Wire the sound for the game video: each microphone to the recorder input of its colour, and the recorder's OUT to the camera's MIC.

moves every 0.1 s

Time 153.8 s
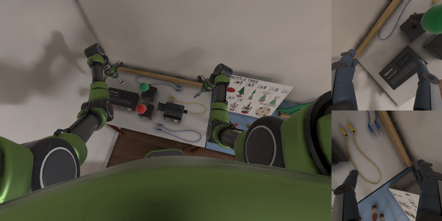C568 R560712375495593538562473574126t500425646i512574647m488574647e556652282 L420695391517591538540529413126t500575645i512426647m488426647e425636301

R500499499 L500499499
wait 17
R499499499 L500499498t500499500i500501500m500501500
R496498499502496499500 L497499497502502502500t500491500i500509500m500509500
R492497500503491497500 L493500495503504503500t500488500i500512500m500512500
R487496501505485495500 L489500493504507505500t500489500i500511500m500511500
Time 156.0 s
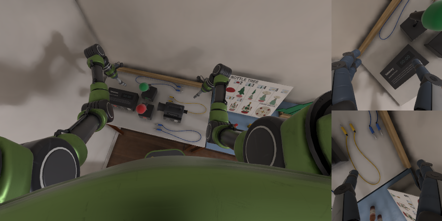C568 R558711376494592539557471577126t500425646i512574647m488574647e555652282 L419695391516590539537532413112t500565646i512436647m488436647e425636300

R482495502506481494500 L486500491505508507500t500489500i500511500m500511500
R480494502507479493500 L484500489505509508500t500489500i500511500m500511500
R479493503507478493500 L483499489505510508500t500489500i500511500m500511500
R479493503507478493500 L483499488505510508500t500489500i500511500m500511500
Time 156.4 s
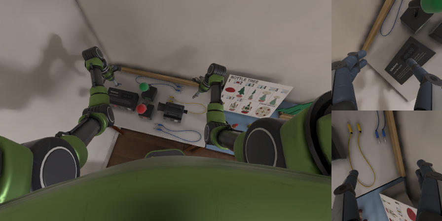C568 R552710377491589544535461585126t500425646i512574647m488574647e553653281 L414695388513589543525539411086t500552646i512449647m488449647e425639296

R479493503506478493500 L483499489505510508500t500489497i500511496m500511496
R480494502506477493500 L484499488504510509500t500489492i500511491m500511491
R480494502506477493500 L484499488504511509500t500488486i500513485m500513485
R479493502507477494500 L484498488504511509500t500488487i500512488m500512488
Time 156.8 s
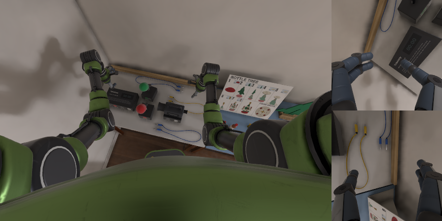C568 R546708378487587547513454588126t500425646i512574647m488574647e551653280 L409695385510588546512545411058t500539638i512464638m488464638e426642292

R479493502507478494500 L483498488504511508500t500489492i500511493m500511493
R479493502506478494500 L483497488503510508500t500489496i500510497m500510497
R480493502506478493500 L483498487503510508500t500491498i500506499m500506499
R480492502506477493500 L484497487503511508500t500494499i500506499m500506499
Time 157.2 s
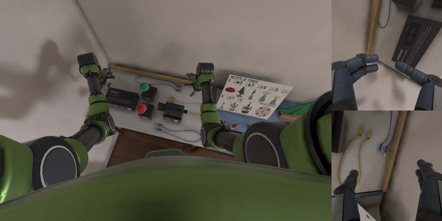C568 R538705379480585550484447584126t500425646i512574647m488574647e549653280 L402695381507587548495549413031t500524629i512476631m488476631e426645288

R480492502506477493500 L484498487503511508500t500498499i500502499m500502499
R480493502506477494500 L484497487502511508500t500491495i500508497m500508497
R479493502506477494500 L484497487502511508500t500497499i500502500m500502500
R480492502506477494500 L484497487502511508500t500492496i500506498m500506498
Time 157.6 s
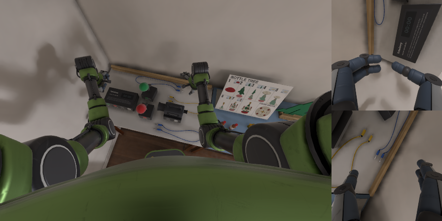C568 R531703380473583549459444572126t500425646i512574647m488574647e548653280 L397694377506586550480550416020t500518627i512481629m488481629e426647283

R479492502506477494500 L484497487502511508500t500503503i500498502m500498502
R480492502506477494500 L484497487502511508500
R480492502506477494500 L484497486502511507500
R480492502506477494500 L484496487502512507500
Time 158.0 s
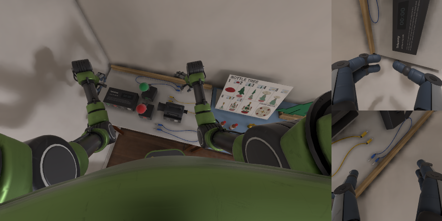C568 R525701381467582547441444558126t500425646i512574647m488574647e546653280 L392693374505586551467550420023t500520629i512480631m488480631e426649279

R480491502506477494500 L485496487502512507500
R480491502506477494500 L485496487501512507500
R480491502506477494500 L485496487501512507500
R480492502505477494500 L485497486501512507500
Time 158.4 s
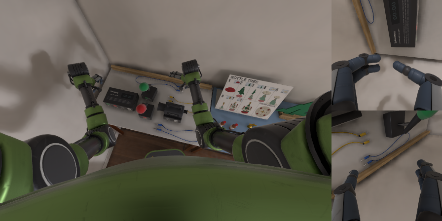C568 R518698382461582542423446533126t500425646i512574647m488574647e544653280 L387692369506586551451547427024t500521630i512480631m488480631e426650276

R480492502505477494500 L485497486501512506500
R480491502505477495500 L485496487501512506500
R480491502506477495500 L485496487501512506500
R480491501506477495500 L486496487501512506500
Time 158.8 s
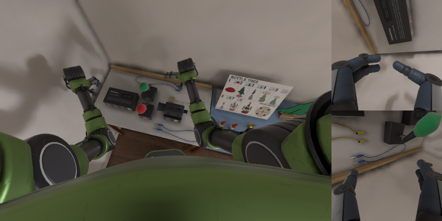C568 R511696383455582536414449508126t500425646i512574647m488574647e543653281 L382691365508585551438545435024t500521630i512480631m488480631e426652272

R480491501506477495500 L486496486501512507500
R480491501506477494500 L485495486501512507500
R480491501505477494500 L486495487501512507500
R480491502505477494500 L486495487500512506500
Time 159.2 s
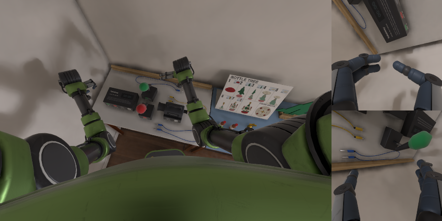C568 R504693384452583529412456483126t500425646i512574647m488574647e541652282 L377690361508586551427540445024t500521630i512480631m488480631e426653269

R480491502505477495500 L486495487500512506500
R480491502506477495500 L486496487500512506500
R480491501506477495500 L486496486501512506500
R480491501506477494500 L487496486501512507500
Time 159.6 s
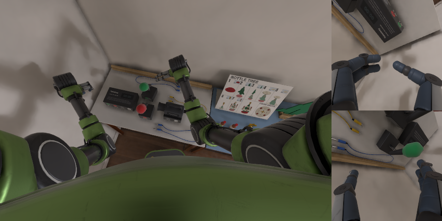C568 R497690384451585521418463458126t500425646i512574647m488574647e539651284 L372689357510586550417535456024t500521630i512480631m488480631e426653266

R481491500506478494500 L487495486500511507500
R483492501505481495500 L489495488500510506500
R486494501504484496500 L490496490500508505500
R491496500503490497500
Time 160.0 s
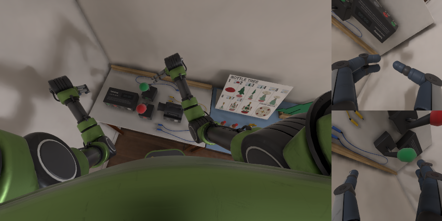C568 R492688385452586516426469440126t500425646i512574647m488574647e537650286 L368688354510587549411530465024t500521630i512480631m488480631e427654263

L497499497500503502500
L500499498
hold
hold
hold
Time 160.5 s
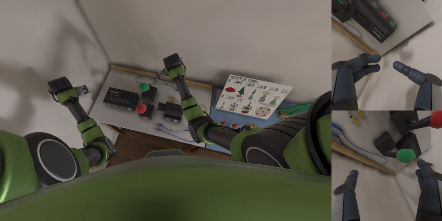C568 R490688385453587515428472437126t500425646i512574647m488574647e537650286 L368688353510587549410529467024t500521630i512480631m488480631e427654263

hold
hold
R502499498 L502498499
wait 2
L501498498
hold
R501499499
L501499499
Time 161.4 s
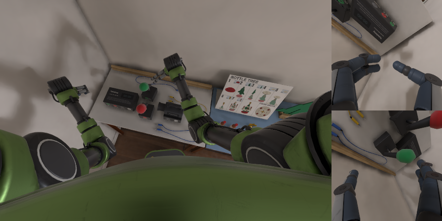C568 R491688385453587515428472437126t500425646i512574647m488574647e537650286 L368688353510587549410529467024t500521630i512480631m488480631e427654263

B501502496
B503507486
B507514471
B511522457
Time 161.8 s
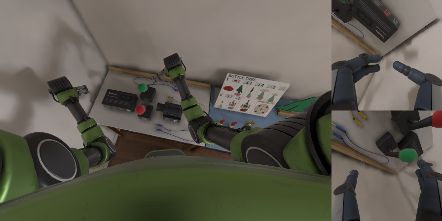C568 R490688385453587515428472437126t500425646i512574647m488574647e536650287 L367687354509587549410528467024t500521630i512480631m488480631e425654265

B515528445
B517532437
B519534431
B520535429
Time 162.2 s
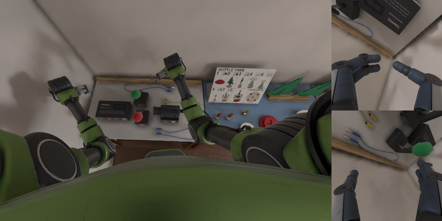C568 R491688385453587515428472437126t500425646i512574647m488574647e536650286 L368688354510587549410529467024t500521630i512480631m488480631e426654266

B519533431
B517530436
B515527444
B512522455
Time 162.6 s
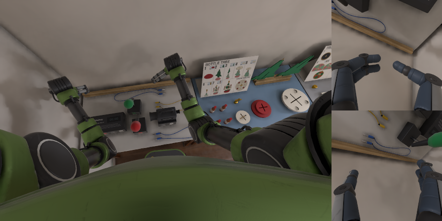C568 R491688384453587515428472437126t500425646i512574647m488574647e537650285 L368688353510587549410529467024t500521630i512480631m488480631e427654264

B507515469
B503507485
hold
hold
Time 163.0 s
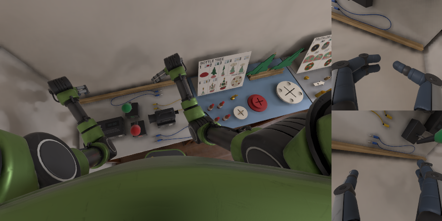C568 R492688384453587515428472437126t500425646i512574647m488574647e538650285 L369688353510587549410529467024t500521630i512480631m488480631e428654262

hold
hold
hold
hold
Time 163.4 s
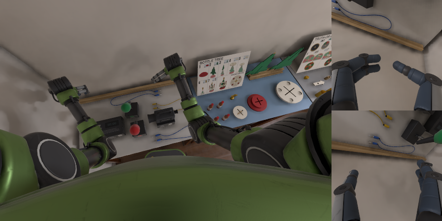C568 R490688385453587515428472437126t500425646i512574647m488574647e536650286 L368688353510587549410529467024t500521630i512480631m488480631e426654263

hold
hold
hold
hold
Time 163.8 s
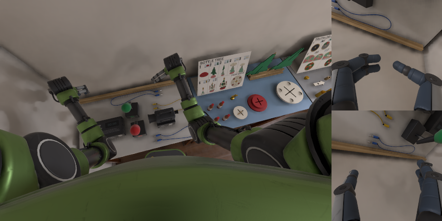C568 R491688384453587515428472437126t500425646i512574647m488574647e537650286 L368688353510587549410529467024t500521630i512480631m488480631e427654263

hold
hold
hold
R501501499 L501501499
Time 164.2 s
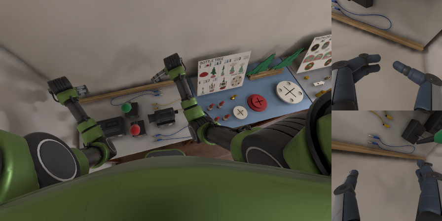C568 R491688385453587515428472437126t500425646i512574647m488574647e537650286 L368688353510587549410529467024t500521630i512480631m488480631e427654263

R501506499e500506501 L501506499e500506501
R501513498e500514501 L501513498e500514501
R501521498e500522501 L501521499e499522501
R501528499e500526501 L501528499e500526501
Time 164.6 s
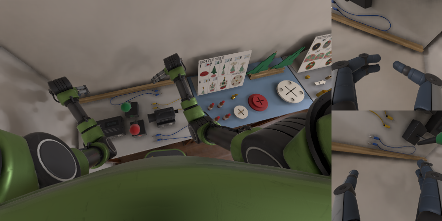C568 R491688384453587515428472437126t500425646i512574647m488574647e537650286 L368688353510587549410529467024t500521630i512480631m488480631e427654263

R501532500e500527501 L501531499e500528500
R501532500e500528501 L501531499e500528500
R501529499e500528501 L501529499e500528501
R501527498e500528501 L501527499e499528501
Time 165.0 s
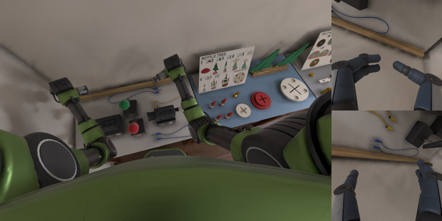C568 R491689385453587515428472437126t500425646i512574647m488574647e537651286 L368689353510587549410529467024t500521630i512480631m488480631e427655262

R501527498e500528501 L501526499e499528501
R501528499e500528501 L501527499e499528501
R501527499e500528501 L501527499e499528501
R501527499e500528502 L501527499e499528501
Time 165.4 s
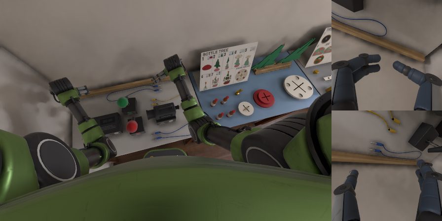C568 R491689384453587515428472437126t500425646i512574647m488574647e537650286 L368689353510587549410529467024t500521630i512480631m488480631e427654263

R501527499e500528501 L501527499e499528501
R501527499e500527502 L501526499e499528501
R501526499e499527502 L501525499e499527501
R501522499e499526502 L501522499e499527502
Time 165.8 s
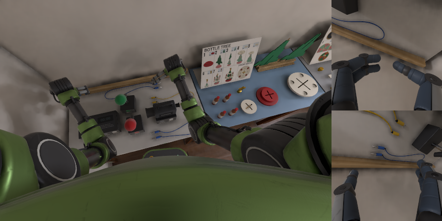C568 R491689384453587515428472437126t500425646i512574647m488574647e537651286 L368689353510587549410529467024t500521630i512480631m488480631e427655262

R501516499e499522502 L501516499e499522502
hold
hold
hold
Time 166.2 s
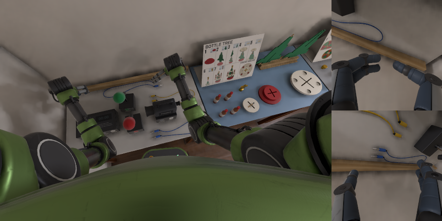C568 R491688384453587515428472437126t500425646i512574647m488574647e537650286 L368688353510587549410529467024t500521630i512480631m488480631e427654263

R501500499
hold
hold
R494502497501497500500
R487504495502492500500
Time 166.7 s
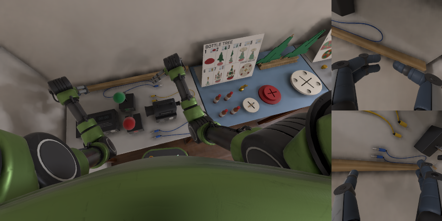C568 R490688384452587515429472436126t500425646i512574647m488574647e537650286 L368688353510587549410529467024t500521630i512480631m488480631e427654263

R477506492502487500500
R470508490503483500500
R465509488503480500500
R462510486504479500500
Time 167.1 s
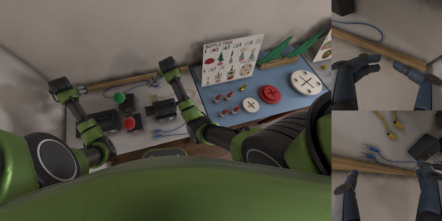C568 R480691381451587508442474422126t500425646i512574647m488574647e535650286 L368688353510587549410529467024t500521630i512480631m488480631e427654263

R461510484503478501500
R460511482503478502500
R460511480502478503500
R459511477503478503500
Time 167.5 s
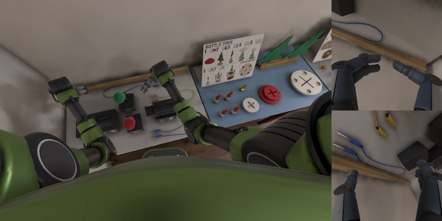C568 R467695375449586498464476410126t500425646i512574647m488574647e532650286 L368688353510587549410529467024t500521630i512480631m488480631e427654263

R457510473504478503500
R456511469506478502500
R455510466509479501500
R456510464511481500500
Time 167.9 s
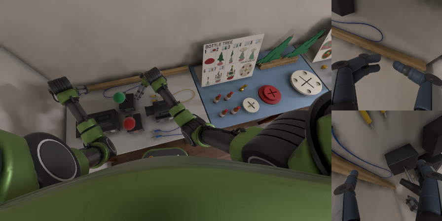C568 R454698367449585491485481403126t500425646i512574647m488574647e529650283 L368688353510587549410529467024t500521630i512480631m488480631e427654263

R458509463512483499500
R461508465513484499500
R467507470512487499500
R474505477510490499500
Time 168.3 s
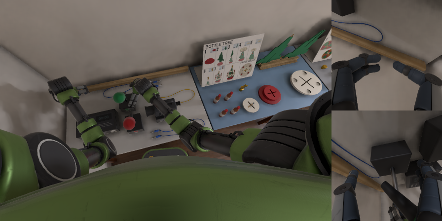C568 R439701355452587495504496400126t500425646i512574647m488574647e527651278 L368688353510587549410529467024t500521630i512480631m488480631e427654263

R484502485506494499500
hold
hold
hold
hold
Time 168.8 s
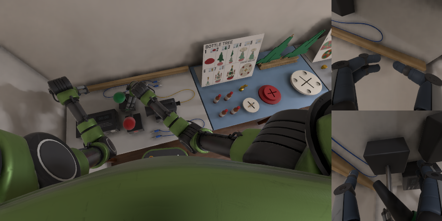C568 R436702352452588496508500400126t500425646i512574647m488574647e526651277 L368688353510587549410529467024t500521630i512480631m488480631e427654263

R498505499
R496510499
R494514498500499500500
R493514498
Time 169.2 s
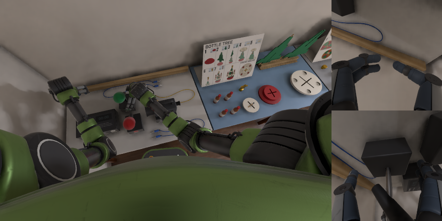C568 R435705352453588496509500400126t500425646i512574647m488574647e526651277 L368688353510587549410529467024t500521630i512480631m488480631e427654263

R492515498
R492515498
R492515498
R493515499
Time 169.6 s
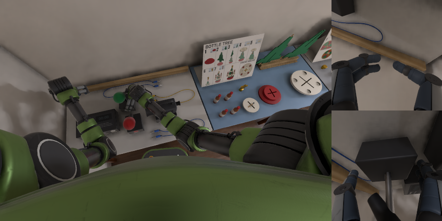C568 R432710352453588496509500400126t500425646i512574647m488574647e523650278 L368688353510587549410529467024t500521630i512480631m488480631e427654263

R492515499
R493514498
R495510498
hold
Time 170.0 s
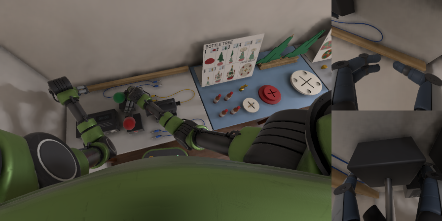C568 R430714352453588496509500400126t500425646i512574647m488574647e521648280 L368688353510587549410529467024t500521630i512480631m488480631e427654263

hold
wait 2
Rt500505500i500495500m500495500
hold
Rt500504500i500496500m500496500
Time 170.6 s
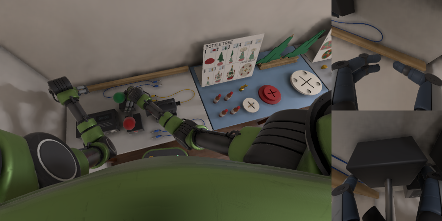C568 R429715352453588496509500400121t500430646i512568647m488568647e521648280 L368688353510587549410529467024t500521630i512480631m488480631e427654263

Rt500504500i500496500m500496500
Rt500504500i500496500m500496500
Rt500504500i500496500m500496500
Rt500504500i500496500m500496500
Rt500504500i500496500m500496500
Rt500499500i500501500m500501500
Rt500514502i500489502m500489502
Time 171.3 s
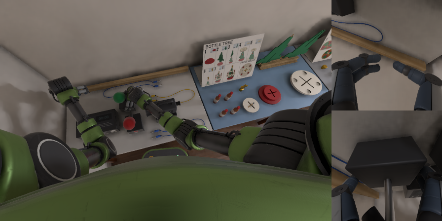C568 R429715352453588496509500400111t500436646i512563647m488564647e521648280 L368688353510587549410529467024t500521630i512480631m488480631e427654263

Rt500531502i500477503m500476503
Rt500543498i500466501m500466501
R501498499t500540498m500466501
R501496499t500540497i500464500m500464500
